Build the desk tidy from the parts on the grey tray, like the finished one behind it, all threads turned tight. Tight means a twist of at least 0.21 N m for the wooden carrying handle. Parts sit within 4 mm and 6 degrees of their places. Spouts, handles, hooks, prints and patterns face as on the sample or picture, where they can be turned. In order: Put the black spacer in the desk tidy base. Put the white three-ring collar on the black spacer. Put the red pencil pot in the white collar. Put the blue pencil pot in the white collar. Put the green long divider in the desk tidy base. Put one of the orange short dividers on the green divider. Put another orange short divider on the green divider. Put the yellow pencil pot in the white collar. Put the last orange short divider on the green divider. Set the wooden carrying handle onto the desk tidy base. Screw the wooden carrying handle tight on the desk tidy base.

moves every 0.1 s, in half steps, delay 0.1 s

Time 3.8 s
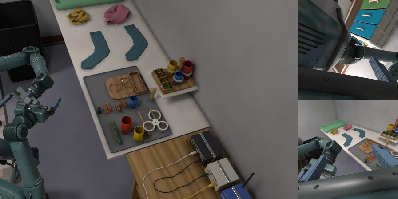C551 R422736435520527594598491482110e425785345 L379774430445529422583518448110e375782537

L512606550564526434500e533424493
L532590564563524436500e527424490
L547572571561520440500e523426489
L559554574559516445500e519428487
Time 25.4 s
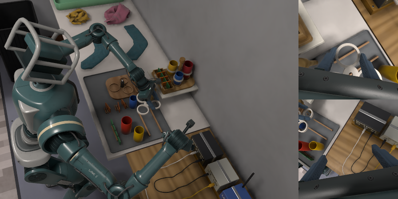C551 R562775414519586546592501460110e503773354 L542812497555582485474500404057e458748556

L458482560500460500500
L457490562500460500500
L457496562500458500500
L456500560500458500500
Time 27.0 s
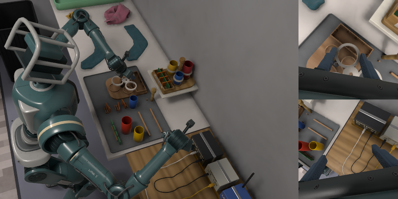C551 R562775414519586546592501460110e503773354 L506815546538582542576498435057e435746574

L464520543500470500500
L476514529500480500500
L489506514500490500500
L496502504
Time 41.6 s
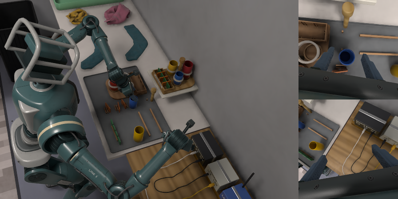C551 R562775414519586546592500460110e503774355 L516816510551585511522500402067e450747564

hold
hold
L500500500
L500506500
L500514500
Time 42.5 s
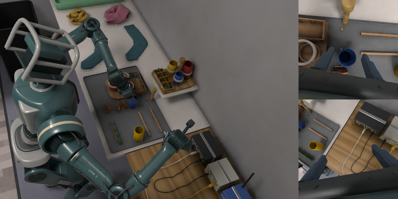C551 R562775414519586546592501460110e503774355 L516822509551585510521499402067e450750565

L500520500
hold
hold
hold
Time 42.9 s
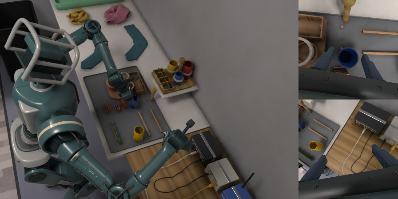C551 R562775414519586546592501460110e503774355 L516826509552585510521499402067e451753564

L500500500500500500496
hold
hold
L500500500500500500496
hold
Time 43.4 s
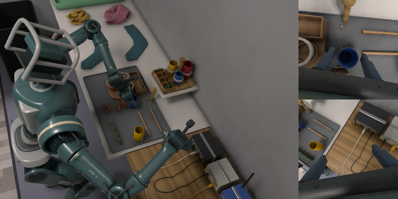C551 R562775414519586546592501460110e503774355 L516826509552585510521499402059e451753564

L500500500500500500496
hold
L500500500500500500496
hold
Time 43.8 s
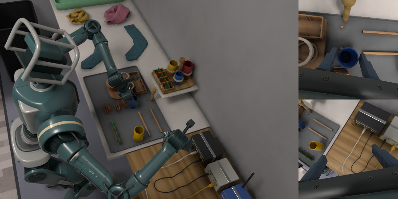C551 R562775414519586546592501460110e503774355 L516826509552585510521499402051e451753564

L500500500500500500496
hold
L500500500500500500496
hold
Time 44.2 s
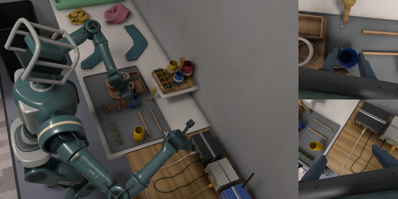C551 R562775414519586546592501460110e503774355 L516826509552585510521499402043e451753564

L500500500500500500496
hold
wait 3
L500484500
L499464504e494474500
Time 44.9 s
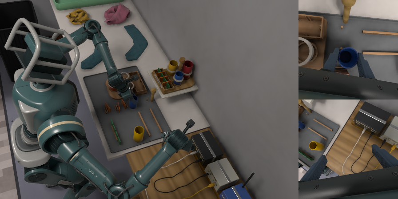C551 R562775414519586546592501460110e503774355 L516825509552585510521499402043e451753564

L496438516500498500500
L488422531500494500500
L480426556500490500500
L472444577500486500500
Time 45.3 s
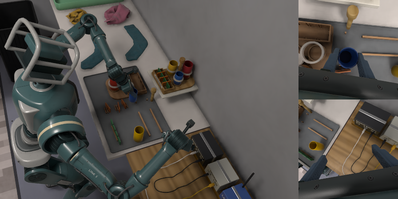C551 R562775414519586546592501460110e503774355 L514811516551585512525499403043e443745569

L468460590500484500500e423484544
L465470596500484500500e419486540
L465474599500484500500
L465482599501484501500
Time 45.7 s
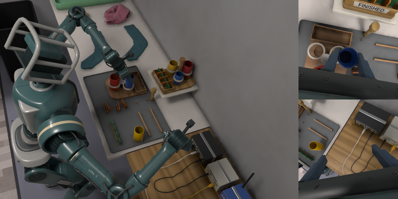C551 R562775414519586546592501460110e503773354 L508804533550585517534499406043e431742576

L468500596501484501500
L469520586500484500500
L477530562500488500500
L487530535
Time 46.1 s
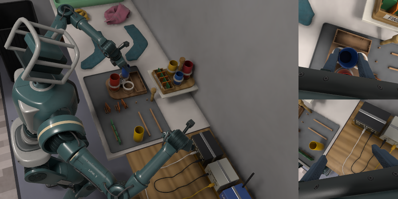C551 R562775414519586546592501460110e503773354 L501805552548585523545499411043e415746582

L497520514
hold
hold
L499498499
L499500499
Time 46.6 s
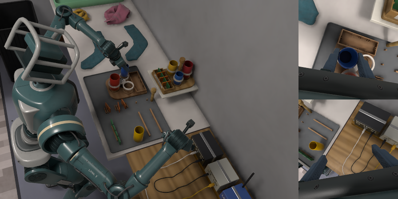C551 R562775414519586546592500460110e503773354 L501809555547585524546499411043e412748583

L499506499e501494499
L499516499
L499522499
L500528500
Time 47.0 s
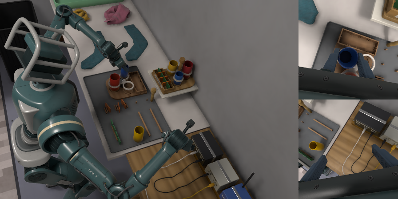C551 R562775414519586546592500460110e503773354 L500810555547585524546499411043e413748583

L500538500
L500548500
L499542501
L500530500
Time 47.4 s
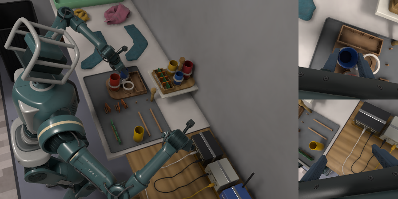C551 R562775414519586546592500460110e503773354 L500818555547585524546499411043e414751583

L500520500
L500514500
L500508500
hold
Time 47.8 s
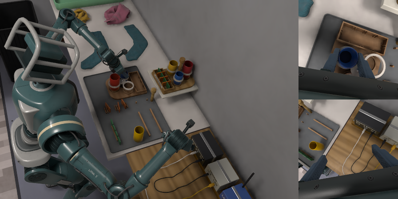C551 R562775414519586546592500460110e503773354 L500823555547585524546499411043e415753583

hold
L500502500500500500513
hold
hold
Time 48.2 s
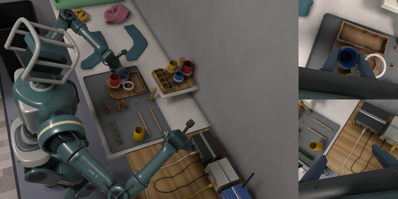C551 R562775414519586546592501460110e503773354 L500823555547585524546499411054e415753583

hold
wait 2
L500482500
L500462497500500500496
L499438482500508500500e490468498
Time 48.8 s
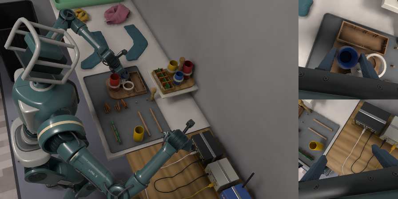C551 R562775414519586546592501460110e503773354 L500822555547585524546499411056e415753583

L499428462500518500500
L501450441499528501496
L501482426500534503500
L501504421500538503496
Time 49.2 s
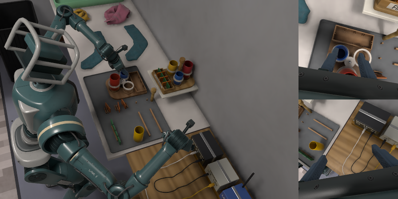C551 R562775414519586546592500460110e503773354 L500810546550585516532499405048e415747582

L498510418500540500500
L498512418500538500496e531496492
L498510418500538500500e535490488
L498510421499538501496
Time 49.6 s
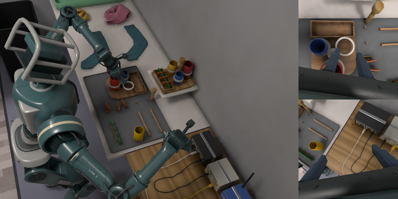C551 R562775414520586546592500460110e503774355 L500812529552585503505500400040e422746580

L498510421499538501500
L498510421499538501496
L497510419501538501500
L497510419501538501496e550492476
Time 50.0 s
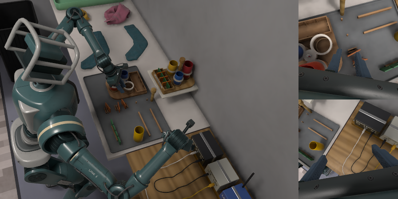C551 R562775414519586546592500460110e503774355 L499814512550586489478500403032e430746577

L497510419500538500500
L495510421500538500500
L495510421500538503500
L495510421500538503500
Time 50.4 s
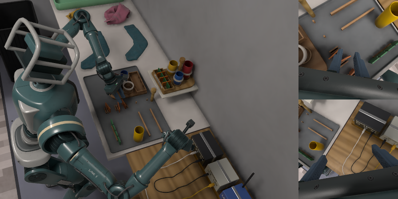C551 R562775414519586546592500460110e503774355 L498816495544586476452501412028e441746571

L495512421500538500500e550498465
L495516421500538500500e553498457
L495520421501538501500
L494524422501538501500
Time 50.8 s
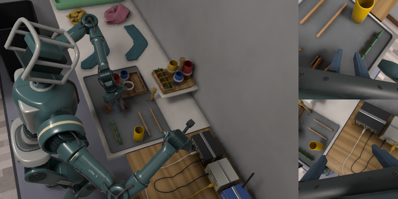C551 R562775414520586546592500460110e503773354 L497819478536587466430501429028e452746562

L494524422500538500500
L492526424500538500500
L494526428500536500500e543514447
L495522443500528500500
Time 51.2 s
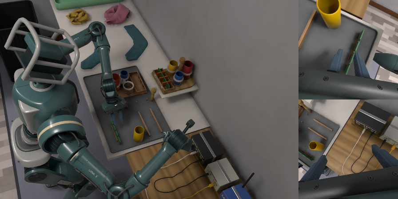C551 R562775414520586546592500460110e503773354 L495824462525587458413501451028e462750551

L498514463500518500500
L499506482500510500500
L500502494
hold
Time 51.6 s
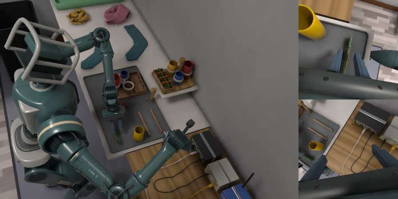C551 R562775414519586546592500460110e503773354 L495827455520588456408501461028e465751547

hold
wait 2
L499500501
hold
hold
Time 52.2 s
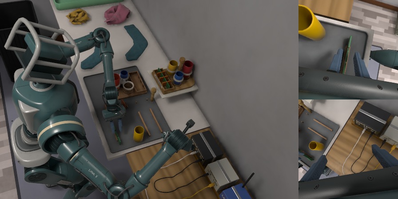C551 R562775414519586546592501460110e503773354 L494827455520587456408501462028e465751547

hold
L500516500
L500532500
L500540500
L501534499
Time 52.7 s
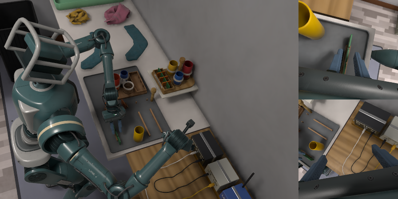C551 R562775414519586546592501460110e503773354 L494831455520588456408501462028e465755547

L500522500
L500508500
hold
L500500500500500500494
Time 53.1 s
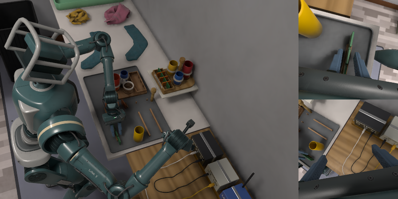C551 R562775414519586546592500460110e503773354 L494835455520587456408501462028e466757547

hold
L500500500500500500494
L500500500500500500494
L500500500500500500494
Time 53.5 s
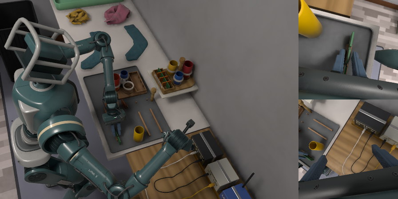C551 R562775414519586546592500460110e503773354 L494835455520587456408501462016e466757547

L500500500500500500494
L500500500500500500496
L500500500500500500497
L500500500500500500497
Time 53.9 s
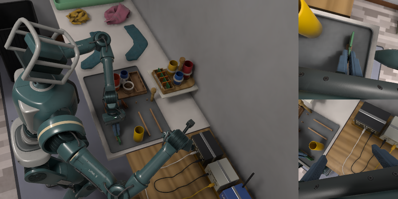C551 R562775414519586546592501460110e503773354 L494835455520587456408501462006e466757547

hold
hold
hold
L501484501
L503468509
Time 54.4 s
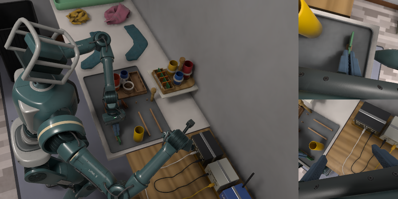C551 R562775414519586546592501460110e503773354 L494835455519588456408501462003e466756547

L511452537
L521446567e461458549
L523444584500502500500
L524450591
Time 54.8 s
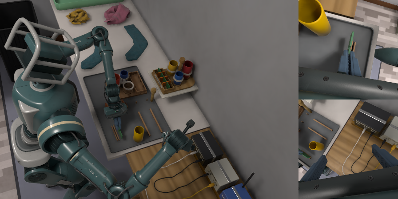C551 R562775414519586546592501460110e503773354 L497825465520588456408502462003e458749556

L526460595
L527466599
L527468599
L527468599500502500500
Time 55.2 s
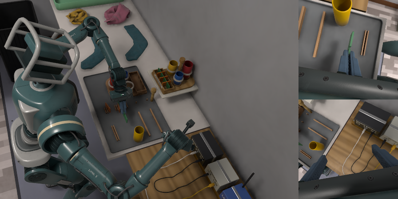C551 R562775414519586546592501460110e503773354 L503816485520588456408502462003e446748568

L527468599
L527470599
L529472601
L529476601e474498514
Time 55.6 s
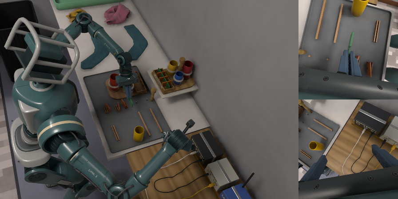C551 R562775414519586546592501460110e503773354 L508810503519588456407502463003e439749573

L529492601501502501500
L530510599
L526534595
L525550588
